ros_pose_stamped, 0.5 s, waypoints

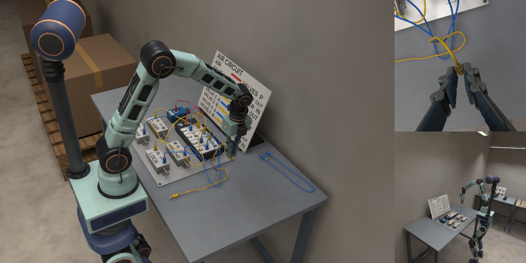R 489 -39 167, -1 8 -100, 100 0 -1, 13. Base. Camera -199 -984 1161, 39 69 -61, 88 -48 1
pose: {position: {x: 0.4893, y: -0.0389, z: 0.1666}, orientation: {x: -0.707, y: -0.706, z: -0.024, w: 0.034}}
gripper: {position: 0.0126}
base: {forward: 0.0000, left: 0.0000, turn_left: 0.000}

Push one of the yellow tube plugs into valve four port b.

pose: {position: {x: 0.5448, y: 0.0580, z: 0.1596}, orientation: {x: -0.483, y: -0.839, z: -0.120, w: 0.218}}
gripper: {position: 0.0000}
